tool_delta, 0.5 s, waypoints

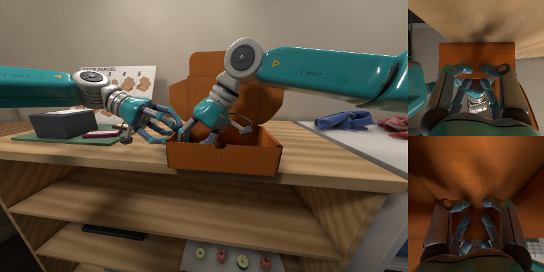R -32 138 312, -52 85 7, -70 -37 -61, 34, tips 0 -23 123, 23 0 123, 0 24 124, -24 0 124. L -74 101 317, 88 45 -12, -21 63 75, 28, tips 0 20 123, 17 0 122, 0 -21 123, -21 0 123. Base. Camera 162, 0 33 94, 100 0 0

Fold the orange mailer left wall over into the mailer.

R503498502500501500515t500495502i500500500m500510502r491500502 L504503505500501499498t500500500i509500504m500502500r501500500 B500500500
